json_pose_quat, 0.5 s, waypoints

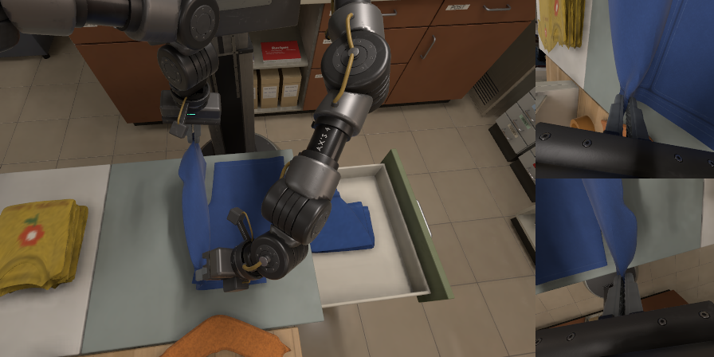R 331 -123 1004, -3 -17 -99, -13 -98 17, 4. L 620 -155 927, -9 -70 -71, 8 70 -70, 6. Base. Camera 731 -66 1523, -44 14 -89, 25 97 3
{"right": {"position": [0.331, -0.123, 1.004], "rotation": [0.084, 0.994, -0.067, -0.010], "gripper": 0.004}, "left": {"position": [0.620, -0.155, 0.927], "rotation": [0.027, -0.057, -0.923, 0.380], "gripper": 0.006}, "base": [0.000, 0.000, 0.000]}

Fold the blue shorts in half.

{"right": {"position": [0.327, -0.132, 1.005], "rotation": [0.084, 0.993, -0.080, -0.011], "gripper": 0.000}, "left": {"position": [0.617, -0.170, 0.927], "rotation": [0.028, -0.062, -0.923, 0.380], "gripper": 0.007}, "base": [0.000, 0.000, 0.009]}
